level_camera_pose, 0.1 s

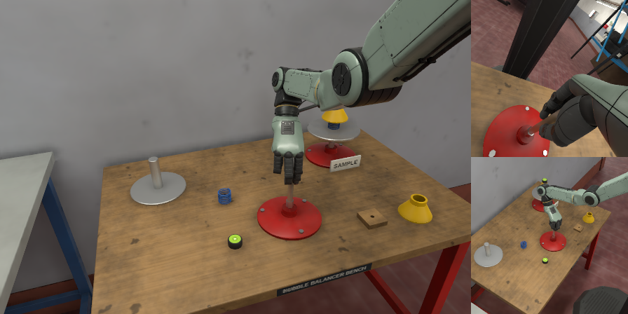R 135 521 770, -1 100 0, -12 0 -99, 8, tips 19 38 149, 31 65 150, 8 67 150, -13 48 80. Base. Camera 669, -2 51 86, 100 4 0
R534630442499600500488500401008t500500500i500500500m500500500r500500500 B500500500

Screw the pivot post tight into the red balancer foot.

R534630443499600500488500401000t501513496i498496497m499494497r500500496
